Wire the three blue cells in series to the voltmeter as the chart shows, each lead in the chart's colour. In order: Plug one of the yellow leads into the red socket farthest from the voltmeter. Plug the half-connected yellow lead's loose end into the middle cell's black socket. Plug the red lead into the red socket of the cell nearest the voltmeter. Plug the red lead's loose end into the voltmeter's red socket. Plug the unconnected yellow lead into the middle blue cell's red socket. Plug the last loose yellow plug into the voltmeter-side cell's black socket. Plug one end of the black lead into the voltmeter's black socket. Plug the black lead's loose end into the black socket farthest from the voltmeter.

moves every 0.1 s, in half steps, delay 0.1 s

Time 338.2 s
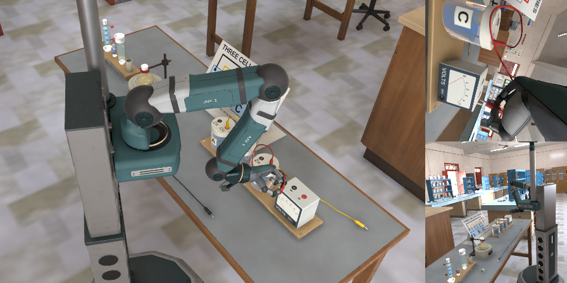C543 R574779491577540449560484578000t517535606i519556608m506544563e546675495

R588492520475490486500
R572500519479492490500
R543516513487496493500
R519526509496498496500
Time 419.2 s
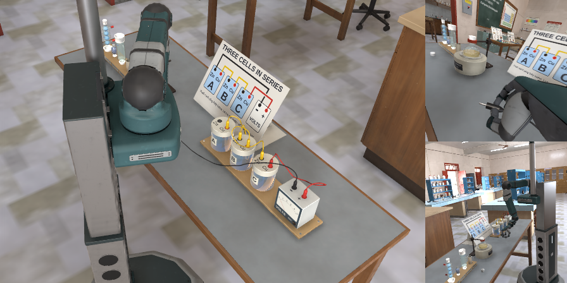C543 R455806595462590523550499587001t517535606i519556608m507545563e463674575

R497416572480474479500t502508496i501492495
R496424585483476483500t502510495i502490494
R500432588485478485500t502511494i502489494
R520438579490474479500t502512494i502488493
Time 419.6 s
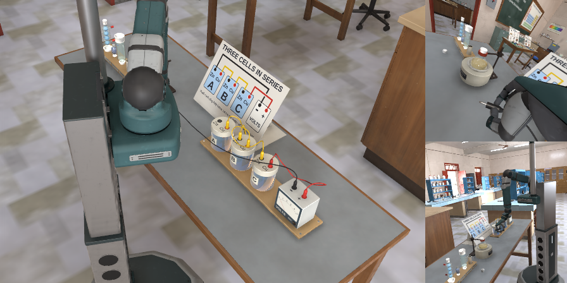C543 R455790607474596506534504594000t518535606i519556608m507545563e463649569

R547444561496468472500t501511494i500489493
R572458523503464466500t501510495i501491494
R589476485511464461500t501508496i499492495
R596490463513468459500t502510495i497491494
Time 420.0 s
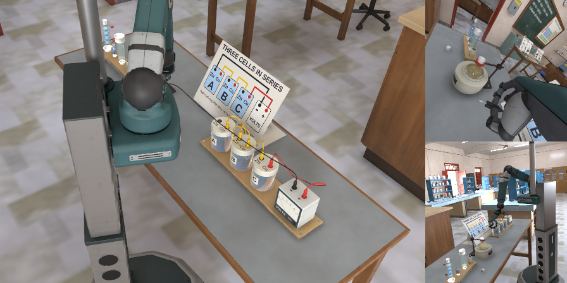C543 R465776622496600497510503599000t518535606i523555608m507545563e467640564

R595498451513472459500t502511495i501490494
R592502443513476459500t502510495i502491494
R592506439511480459500t502511495i502490494
R592508439509484457500t501512493i501488492
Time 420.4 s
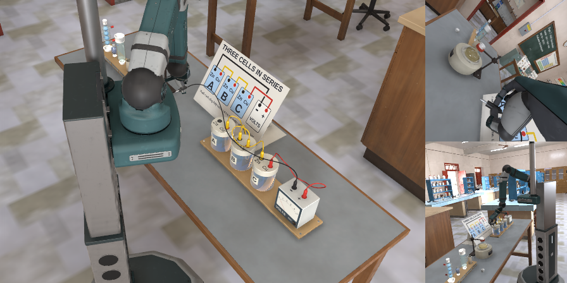C543 R486775613526596510487493599000t519535606i520556608m507545563e477639563

R592510439507486455500t502513493
R592510439505488454500
R590510439503490454500
R580512446501492456500
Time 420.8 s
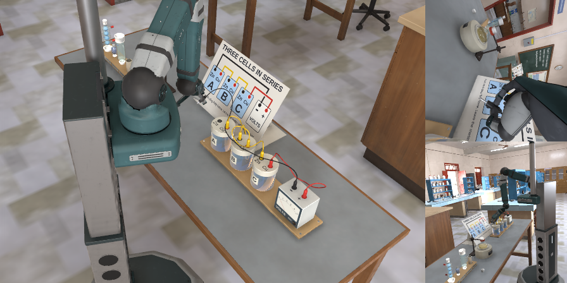C543 R507776601553582520473493596000t519535606i520556608m507545563e489644562

R567518455499494462500
R544526471498498476500
R521530486499500490500
R508520495t501508496i500491494
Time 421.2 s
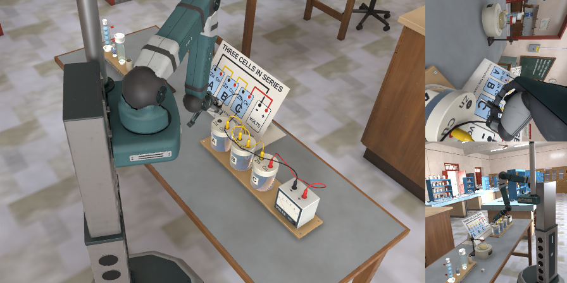C543 R521780592572566524468501595000t519535606i520556608m507545563e500654562

Rt501505498i500494496
Ri500494496
hold
hold
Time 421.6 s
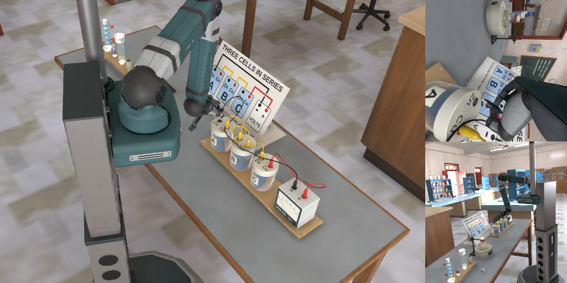C543 R522782591573565523468501595000t519535606i519556608m507545563e501657562

hold
hold
R500500500
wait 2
R498500498503496492500
R498500498505492484500
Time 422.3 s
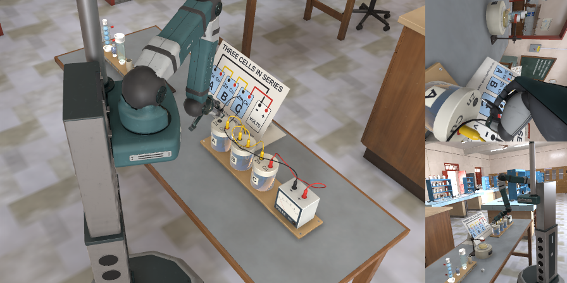C543 R522782591573564524468501595000t519535606i519556608m507545563e501657562

R498500498505490480500
R498500496506490477500
R498500496506490477500
R498500496506490475500
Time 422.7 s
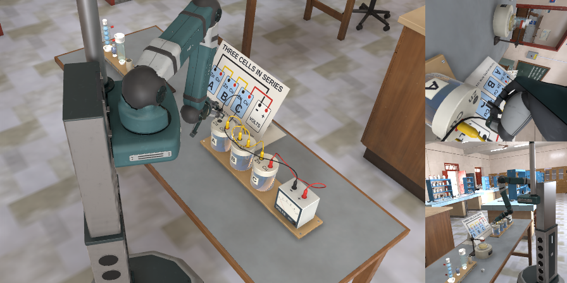C543 R522782591580551532462503592000t519535606i519556608m507545563e501663564

R498500496506492475500
R498500496506492475500
R498500498507494479500
R498500498505496484500
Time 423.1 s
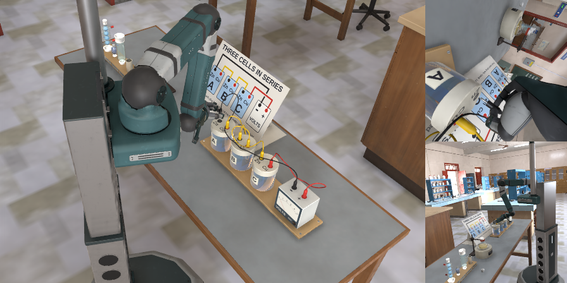C543 R521781591585534539456506590000t519535606i519556608m507545563e501671566

R500500498501498490500
hold
hold
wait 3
R500510500504500498500
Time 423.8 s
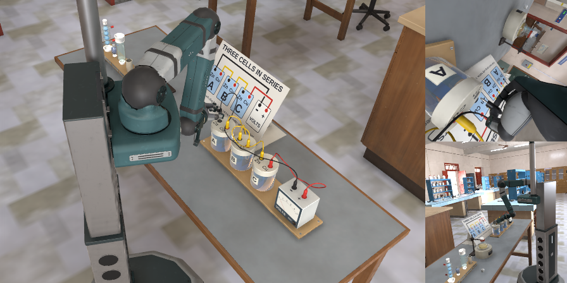C543 R521781591587529541455507589000t519535606i519556608m507545563e501674566

R500518500506500496500
R498518500
R498514500
R500508500500500500500
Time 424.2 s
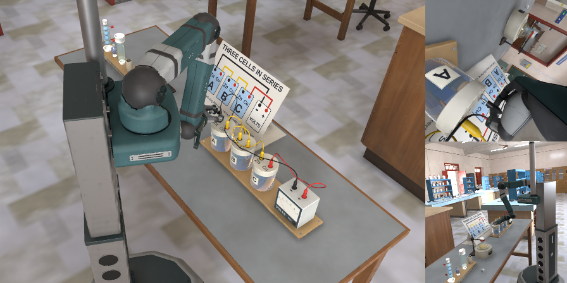C543 R521784591587526542455506589000t519535606i519556608m507545563e501679566

R500504500
hold
Rt500507497i502493496
Rt500509496i502491495
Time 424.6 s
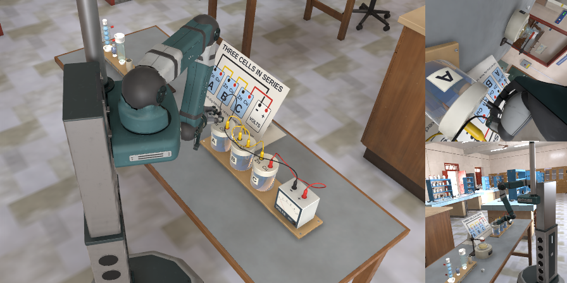C543 R521785591587526542455506589000t519535606i519556608m507545563e501680566

Rt500510495i502490494
Rt501511494i502488492
Rt501512493i502487491
hold
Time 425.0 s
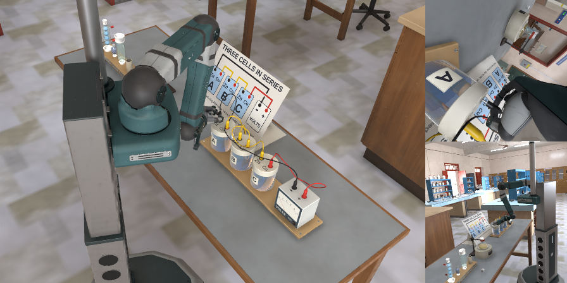C543 R521785591587526542455506589000t518535606i519556608m507545563e501680566

Rt501509496i502491494
Rt500505498i501494496
Rt501506497i502493495
R500502500t501508496i502491494
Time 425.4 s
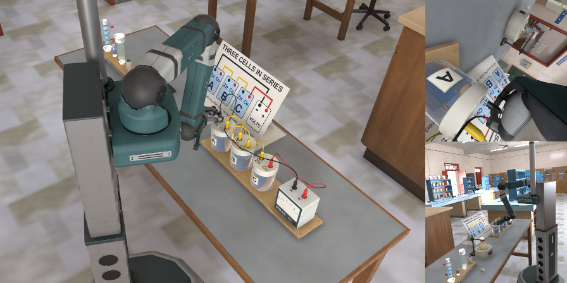C543 R521785591587526542455506589000t518535606i519556608m507545563e501680566

R500506500t501509496
R500512498t501511494i502488492
R500520498t502513493i503487491
R500524500t502515491i503485489
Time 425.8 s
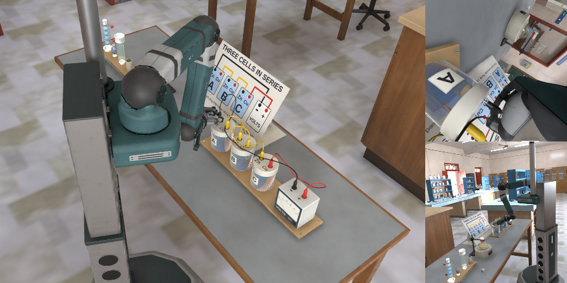C543 R521786591587526542455506589000t518535606i519556608m507545563e501681566

R500526500t503517490i504483488
R500520500t504519488i504482486
Rt505520488i505481486
Rt504520487i504481486
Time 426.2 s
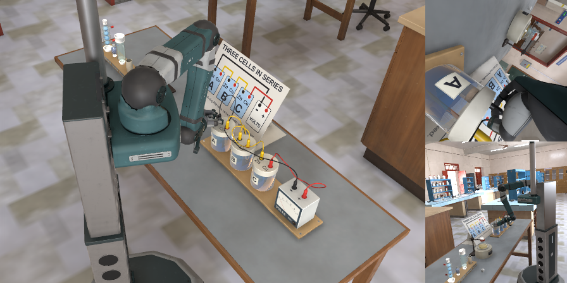C543 R521789591587526542455505589000t516535606i519556608m507545563e501685566

hold
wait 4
R500506500t503511495i502490494
R500502500t501500500i500499500
R498500496t500498500i500502500
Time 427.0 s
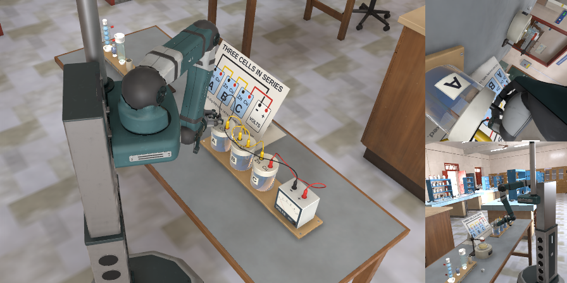C543 R521789591587526542455505589000t515535606i520555608m507545563e501685566

R496496494t500496500i499504499
R489488489500498498500t500492499i499511499m500499503
R482478479502498500500t501493502i498509500m500499507
R483468465507502508500t502497501m500499508
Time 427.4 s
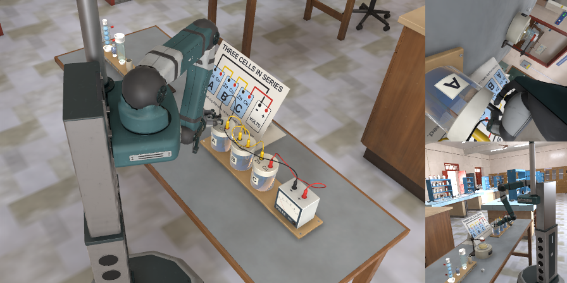C543 R520788589587526543455506589007t515531606i519561608m507544563e500684567

R491458459511508517500m500500506
R513458461520518529500t501501499m500500505
R537462463525526538500
R550466466511530541500
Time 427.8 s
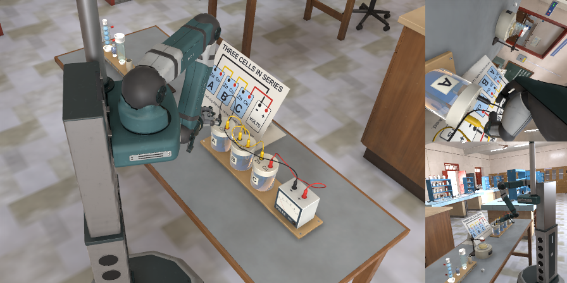C543 R518780581585534539461492592012t517528607i518566608m507543572e503678565

R554468466497528540500
R548468464499530542500
R541468463509534545500
R542468465517536545500
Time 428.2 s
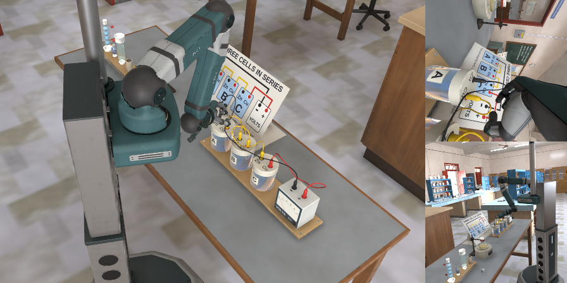C543 R529774574577559523487480597012t517528606i518566608m507543574e511661557

R540470467519538543500
R536472467521536539500
R534472469520534533500
R526480476514526525500
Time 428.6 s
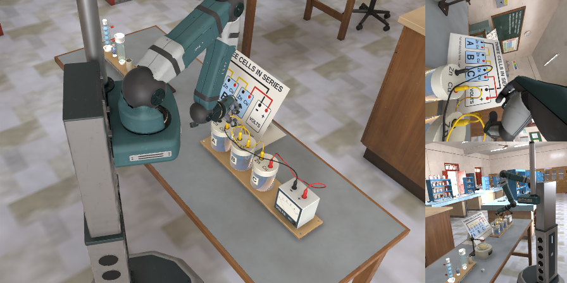C543 R536768566559579513522468592012t517528606i518566608m507543574e516647547

R519488485509518517500
R510494493
R504498496502504502500
hold
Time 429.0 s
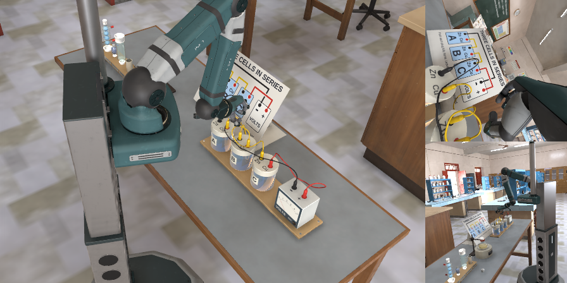C543 R540765563549586512540465585012t517528606i518566608m507543574e518641542

hold
hold
hold
hold
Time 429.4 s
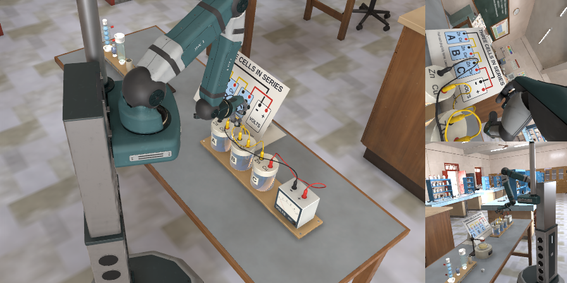C543 R540765563549586512540465585012t517528606i518566608m507543574e518641542

hold
hold
hold
hold
